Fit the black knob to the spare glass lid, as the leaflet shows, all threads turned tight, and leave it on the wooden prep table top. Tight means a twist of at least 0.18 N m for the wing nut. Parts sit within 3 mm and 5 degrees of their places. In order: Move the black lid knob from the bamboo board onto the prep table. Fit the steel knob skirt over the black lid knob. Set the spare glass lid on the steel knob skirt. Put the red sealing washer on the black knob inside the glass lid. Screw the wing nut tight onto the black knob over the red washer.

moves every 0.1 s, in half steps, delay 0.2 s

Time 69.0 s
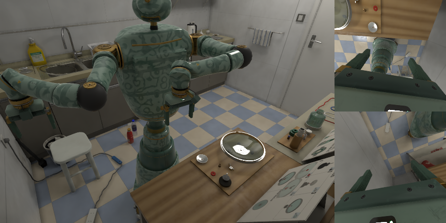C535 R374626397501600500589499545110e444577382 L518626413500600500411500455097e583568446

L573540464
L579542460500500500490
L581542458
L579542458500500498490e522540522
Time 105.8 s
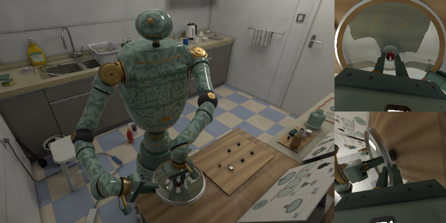C535 R493677367581551531454586480015e409645410 L515683375500600500409500458034e551616438

hold
hold
hold
L502478500
L504456502
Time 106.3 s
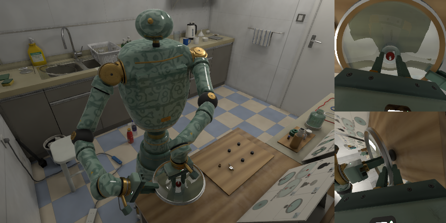C535 R493677367581551531454586479015e409645410 L515682376500600500409500458034e551616438

L524440509
L548440521
L577458532500502500500
L595482542502506500500
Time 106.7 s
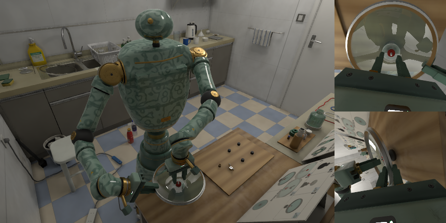C535 R493677367581550530454586480015e409645410 L518673377500600499409500458034e561613438

L605496546502508500500
L607500546502508500493
L607500546502506500500
L605500546502506500500
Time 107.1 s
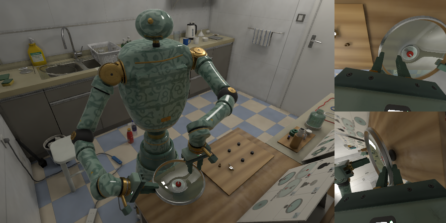C535 R493677367581551531454586480015e409645410 L538669385500600499408500462032e583613446

L605500546502506500500
L605502546502506500500
L603504546502506500500
L597508542500506500500
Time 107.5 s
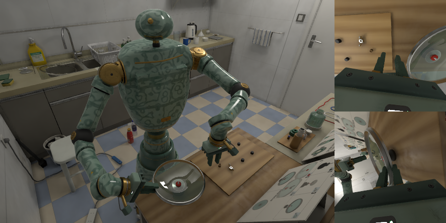C535 R493677367581551531454586479015e408645410 L560669394500600499406500466027e599613459

L579526534500504500500
L559544525
L530550513
L510542506
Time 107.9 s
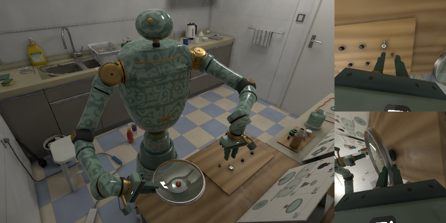C535 R493677367581551530454586479015e408645410 L579673402499600499405499469027e607615470

L500524502
hold
hold
hold
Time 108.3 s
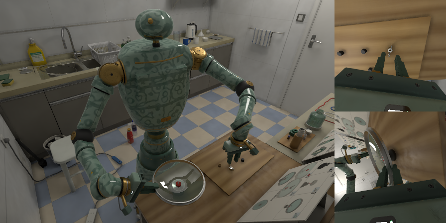C535 R493677367581551530454586479015e409645410 L581681403500600500405500469027e607618471

L500514500500502500500
L500530498
L500542500
L500544500
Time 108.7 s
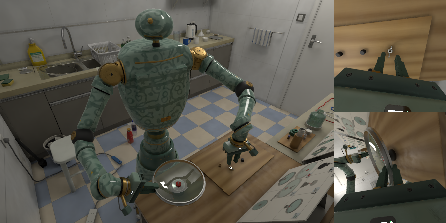C535 R493677367581551530454586479015e409645410 L581684403500600500405500470027e606620471

L500536500500500498500
L500526500
hold
L500504502
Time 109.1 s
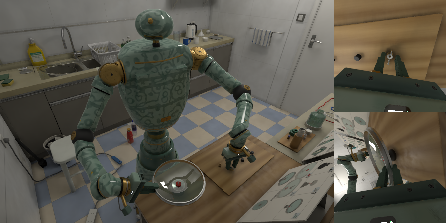C535 R493677367581551530454586479015e408645410 L581691403500600500405500470027e603624471

hold
L500500502500500500473
hold
hold
L500498500
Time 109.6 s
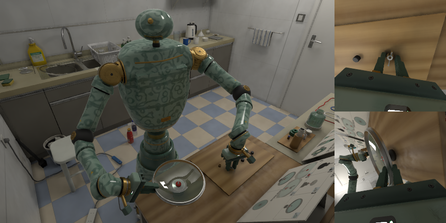C535 R493677367581551530454586479015e409645410 L581692403500600500405500470016e603624471

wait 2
L500478500
L500454500
L498426500
L492408496
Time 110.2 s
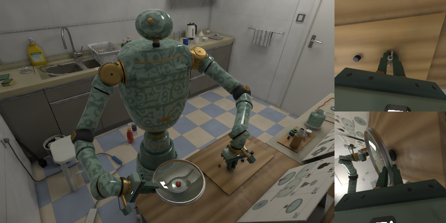C535 R493677367581551531454586480015e409645410 L581689403501600500405500470016e605622471

L472406485
L445422473
L419452462
L405480454
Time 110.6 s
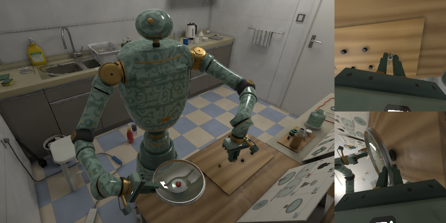C535 R493677367581551530454586479015e409645410 L577671401500600500405500470016e605613466

L399496450
L399498448
L399500450
L399498450
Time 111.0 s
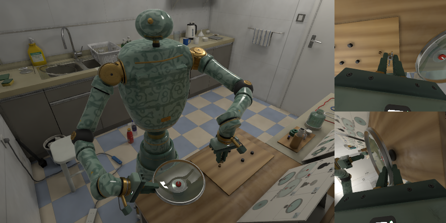C535 R493677367581551530454586480015e409645410 L557667391501600501405501470016e592611451

L399498448
L401500448
L407502454
L413504458
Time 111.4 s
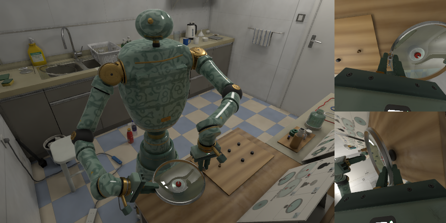C535 R493677367581551530454586479015e409645410 L536667380501600501405501470016e572610440

L427512464
L443524471
L468534485
L490538494
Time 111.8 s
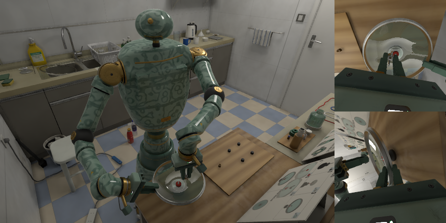C535 R493677367581551530454586479015e409645410 L519669372501600501405501470016e550609435

L502526498
hold
hold
hold
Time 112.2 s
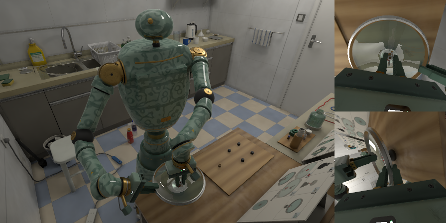C535 R493677367581551530454586480015e409645410 L516675370500600500405500470016e546611435

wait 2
L496500516
L493502530
L493504530
L494506520
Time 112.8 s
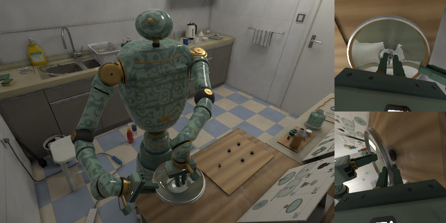C535 R493677367581550530454586480015e409645410 L516675372501600500405501470016e551612436

L496508512
L500510506
L500510502
L500510500
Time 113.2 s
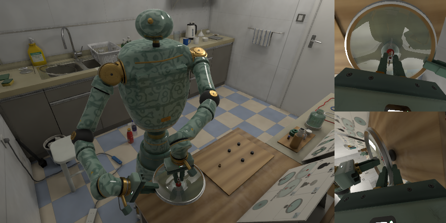C535 R493677367581551530454586479015e409645410 L515677376500600500405500470016e553614437

L500510500
L500512500
L500508502
hold
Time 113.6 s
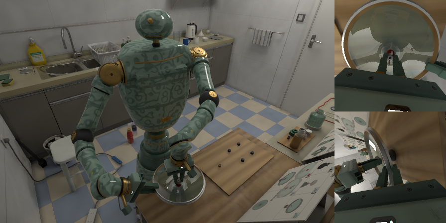C535 R493677367581551530454586479015e409645410 L515679376500600500405501470016e552615437

hold
L500502502500526500500
L500502502500556500500
L500502502500584500500
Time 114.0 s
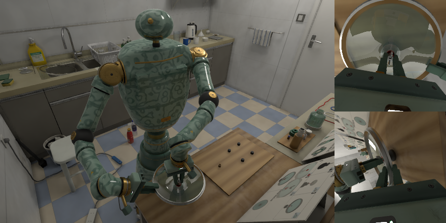C535 R493677367581551530454586479015e409645410 L515680376500600500404500472016e552615437

L500502500502600500500
L498502500502608500500
L498502502500610500500
L498502502502612502500
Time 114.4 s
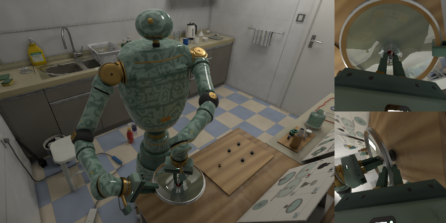C535 R493677367581551530454586479015e409645410 L515680376501600500406501533016e552616438

L498502502502612502500
L498502502502612502500
L498502502502610500500
L498502502502610500500e500500498
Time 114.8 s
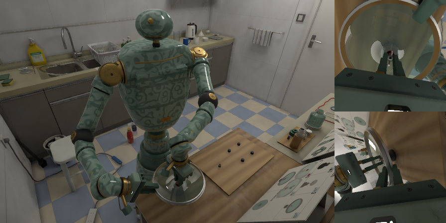C535 R493677367581551530454586479015e409645410 L515680376500600500458501591016e552618438

L498502502502612500500
L498502502502612502500
L498502502502612502500
L498502504502610500500
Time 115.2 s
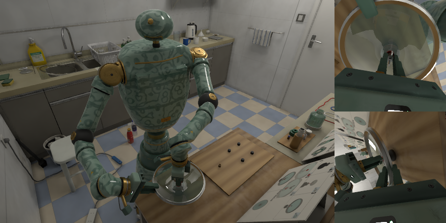C535 R493677367581551531454586479015e408646410 L515680376501600500536500593016e552618438

L498502504502610500500
L498502504502612500500
L500502502502612500500
L500502502502612500500e498496500
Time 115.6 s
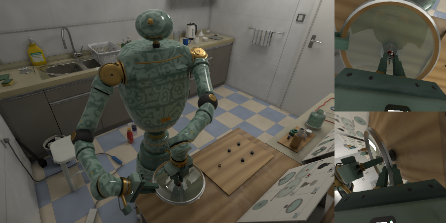C535 R493677367581551531454586479015e408646410 L515680376500600499592500539016e552619438

L500502502502612500500
L500502502502610500500
L500502502502608500500
L500502502502594500500
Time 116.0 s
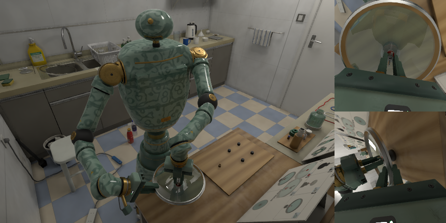C535 R493677367581551531454586479015e409645410 L515680376500600499592500461016e551619438

L500502502502572500500
L500502502502542500500
hold
hold
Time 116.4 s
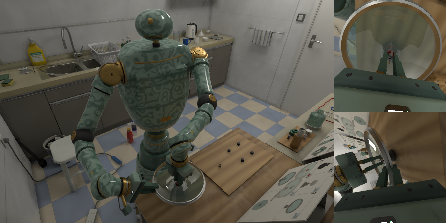C535 R493677367581551531454586479015e409645410 L515680376500600500554500416016e551619438

hold
L502502502500500500534
hold
hold
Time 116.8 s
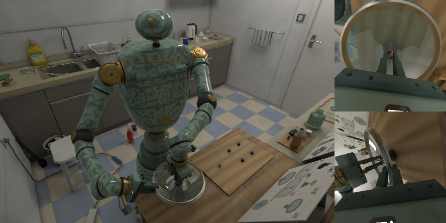C535 R493677367581551531454586479015e409645410 L515680376500600500551500414017e551619439

hold
L498498502500486500500
L500496502500462500500
L500498500500434500500
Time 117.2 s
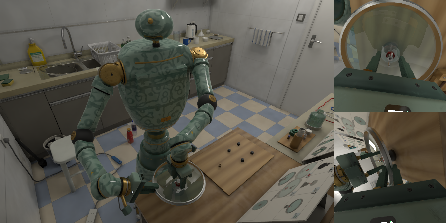C535 R493677367581551531454586479015e409645410 L515680376500600500554500416050e551619439

L500498500498410500500
L500498502498396500500e506494496
L500498502500392500500
L500498500500392500500
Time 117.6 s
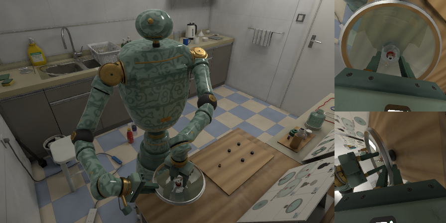C535 R493677367581551530454586479015e409645410 L515680376500600500592500462050e552619439

L500498502500392500500
L502498502498392498500
L500498502498392498500
L498500500500392500500
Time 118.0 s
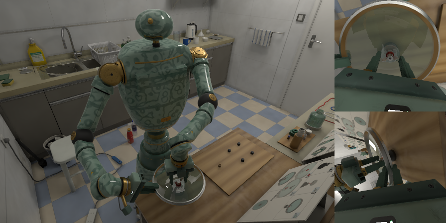C535 R493677367581551530454586479015e409645410 L515680376500600500592500538050e552618438

L500500500500392500500
L500498502500392500500e504494496
L500498502498394500500
L502498500498394498500
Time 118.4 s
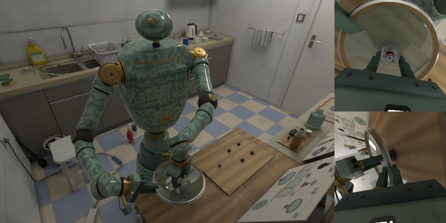C535 R493677367581551530454586479015e409646410 L515680376500600500538500593050e552618438

L500500500500392500500
L498500502500392500500
L500500502500392500500
L500498502500392500500e502492498
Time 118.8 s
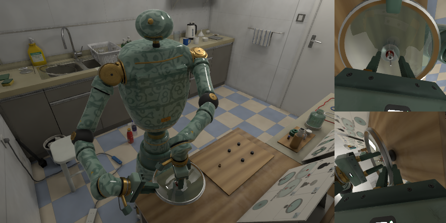C535 R493677367581551530454586479015e408646410 L515680376500600500461500592050e552618438

L500498500498392500500
L500498500498392498500
L500500502500392500500
L500500502500392500500
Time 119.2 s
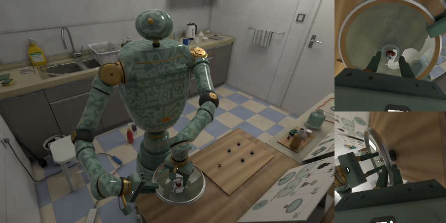C535 R493677367581551530454586479015e409645410 L515680376500600500407501537050e553616438

L500500500498392500500
L500498500498394500500e504490496
L500498502500392500500
L500498502500392500500
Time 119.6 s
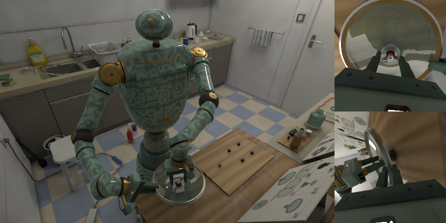C535 R493677367581551530454586479015e409645410 L515680376500600500408500461050e553616437

L498498500498392500500
L500498500498392500500
L500500500500392500500
L500500502500402500500
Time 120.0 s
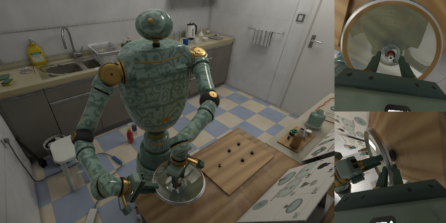C535 R493677367581551530454586479015e409645410 L515680376500600500464500407050e553615437

L500498502498420500500
L500498500498446500500
L500500500500474500500
hold
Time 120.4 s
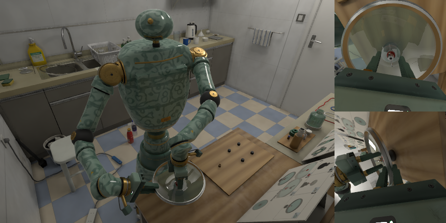C535 R493677367581551530454586479015e409645410 L515680376500600499521499402050e554614437

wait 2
L498498502
L498496500500500500460
L500496500500500500460
L500498500500500500460
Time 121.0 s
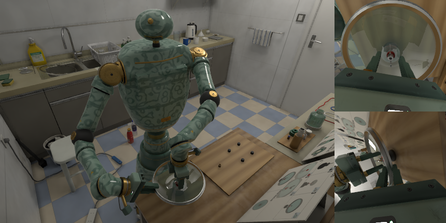C535 R493677367581551530454586479015e409645410 L515680376500600500524500403050e553614437

L500500502500500500485
L500500502500504500500
L500500502500526500500
L500500502500554500500
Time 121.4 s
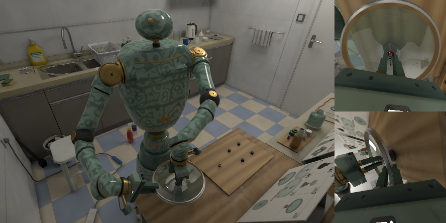C535 R493677367581551531454586479015e409645410 L515679376500600500524500403015e553614437

L500502502500580500500e500498498
L500502502502598500500
L500502502502606500500
L500504502502608500500
